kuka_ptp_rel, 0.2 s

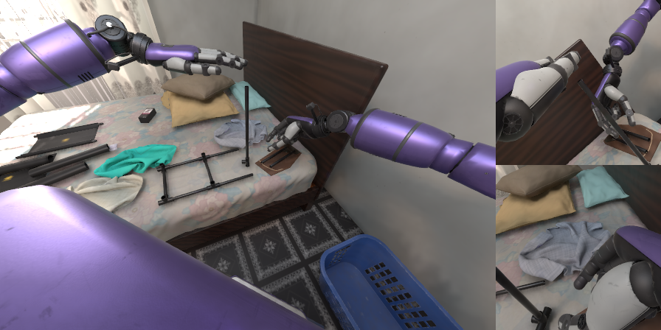R joints 100 14 -95 72 104 -32 42, 882 203 133, -37 63 -68, 91 41 -12, 32, tips 26 41 218, 27 124 220, 11 76 129, -17 71 116, -37 68 104. L joints 101 80 -70 102 -45 54 132, 773 459 377, 23 -39 -89, -44 77 -46, 52, tips 97 -182 130, 47 -251 169, 8 -268 179, -31 -254 170, -70 -215 149. Torso joints 143. Camera 219 33 671, 63 29 -72, 41 -91 -1

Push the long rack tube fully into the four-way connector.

END
